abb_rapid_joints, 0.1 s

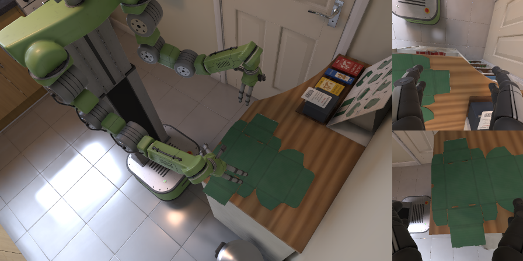R joints -7 17 45 44 79 -126 62, 587 4 934, -3 55 -84, 100 -2 -6, 126, tips 18 -100 127, 18 101 129, -18 101 129, -18 -101 129. L joints 20 -8 65 62 101 161 -1, 476 371 945, -1 12 -99, -6 99 12, 126, tips 18 74 147, 18 -74 147, -18 -74 147, -18 74 147. Torso joints 720. Base. Camera 903 -319 1962, -42 31 -85, 76 64 -14
T_ROB_R: MoveAbsJ [-7.0,16.8,45.0,43.9,78.5,-126.1,61.9], vmax, fine, tool0;
T_ROB_R: g_MoveTo 126.1;
T_ROB_R: Set_thumb [18.4,-100.1,127.4];
T_ROB_R: Set_index [18.4,101.3,129.2];
T_ROB_R: Set_middle [-18.4,101.3,129.2];
T_ROB_R: Set_ring [-18.4,-101.3,129.2];
T_ROB_L: MoveAbsJ [19.7,-8.2,65.4,62.0,101.2,160.6,-0.8], vmax, fine, tool0;
T_ROB_L: g_MoveTo 126.1;
T_ROB_L: Set_thumb [18.4,74.0,146.6];
T_ROB_L: Set_index [18.4,-74.0,146.6];
T_ROB_L: Set_middle [-18.4,-74.0,146.6];
T_ROB_L: Set_ring [-18.4,74.0,146.6];
Set_torso [720.0];
Set_base [0.0,0.0,0.0];

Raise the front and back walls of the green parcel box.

T_ROB_R: MoveAbsJ [-6.9,18.4,45.1,42.7,76.6,-131.5,61.9], vmax, fine, tool0;
T_ROB_R: Set_thumb [18.4,-100.8,126.7];
T_ROB_R: Set_index [18.4,102.0,128.9];
T_ROB_R: Set_middle [-18.4,102.0,128.9];
T_ROB_R: Set_ring [-18.4,-102.0,128.9];
T_ROB_L: MoveAbsJ [19.7,-8.1,65.1,62.2,101.3,160.5,-0.6], vmax, fine, tool0;
T_ROB_L: Set_index [18.4,-74.1,146.5];
T_ROB_L: Set_middle [-18.4,-74.1,146.5];
T_ROB_L: Set_ring [-18.4,74.1,146.5];
Set_torso [721.0];
